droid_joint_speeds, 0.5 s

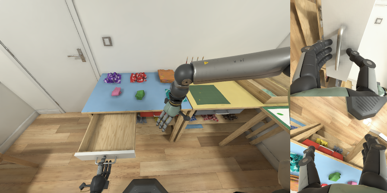R joints 117 34 -117 120 -70 14 47, 451 -154 925, 0 0 -100, -59 81 0, 126, tips 0 -75 145, 23 74 147, 0 74 147, -23 74 147. L joints -14 47 -84 106 84 -1 -149, 302 243 701, 97 0 -24, 24 2 97, 38, tips 0 30 144, 23 -25 146, 0 -26 147, -23 -24 146. Torso joints 681. Base. Camera 135 -2 1413, 73 -2 -69, -3 -100 0

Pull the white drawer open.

[0.00, 0.00, 0.00, 0.00, 0.00, 0.00, 0.00, 0.00, 0.000, 0.000, 0.000, 0.000, 0.000, 0.000, 0.000, 0.000, 0.000, 0.000, 0.000, 0.000, 0.00, 0.00, 0.00, 0.00, 0.00, 0.00, 0.00, 0.74, 0.000, -0.019, -0.001, 0.000, 0.000, 0.000, 0.000, 0.000, 0.000, 0.000, 0.000, 0.000, 0.000, 0.000, 0.000, 0.000]
